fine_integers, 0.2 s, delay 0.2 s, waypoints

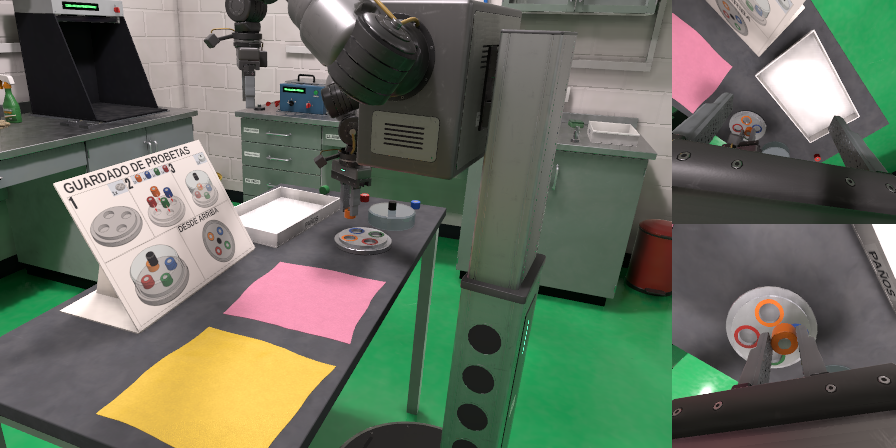R 313 -152 94, 0 0 -100, 90 -43 0, 28. L 541 -36 362, 1 0 -100, 68 -73 1, 110. Base. Camera -271 959 532, 46 -81 -36, -87 -50 3
31313,-15163,9414,26582,16738,-12,2842,54090,-3569,36216,29184,11519,138,11000,0,0,0

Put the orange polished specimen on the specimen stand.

30243,-13729,9397,26499,17021,30,1771,54025,-3619,36218,29183,11517,146,11000,-8,0,-4
